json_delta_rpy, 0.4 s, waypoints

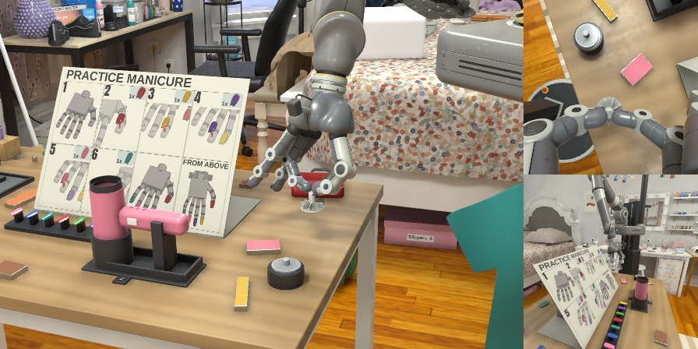R 290 301 98, -16 32 -94, 96 27 -7, 4, tips 0 -16 158, 30 109 169, 0 11 160, -30 103 172. Base. Camera -633 968 558, 80 -49 -35, -53 -85 -2

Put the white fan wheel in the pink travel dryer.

{"arm": {"position": {"x": -10.7, "y": 77.4, "z": 40.0}, "rotation": {"roll": -0.1, "pitch": 0.3, "yaw": 0.0}, "grip": 0.00, "thumb": {"thumb_x": 0.0, "thumb_y": 4.4, "thumb_z": -2.5}, "index": {"index_x": 0.0, "index_y": -0.2, "index_z": -0.4}, "middle": {"middle_x": 0.0, "middle_y": -7.5, "middle_z": -4.0}, "ring": {"ring_x": 0.0, "ring_y": -6.7, "ring_z": 3.4}}}
